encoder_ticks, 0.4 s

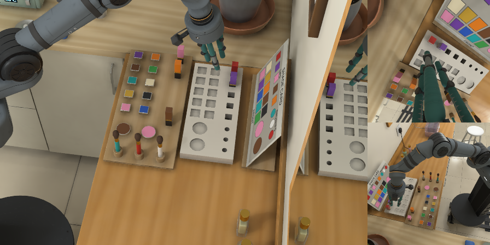R joints -7 2 57 68 -14 48 -53, 759 53 111, 25 0 -97, 69 -70 18, 35. Torso joints 793. Base. Camera 237 -1028 1477, 21 54 -82, 94 -35 1
1972,2076,2691,2822,1888,2593,1446,35,793,0,0,2048

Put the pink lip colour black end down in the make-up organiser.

1891,2066,2613,2990,1872,2516,1583,35,793,0,0,2048
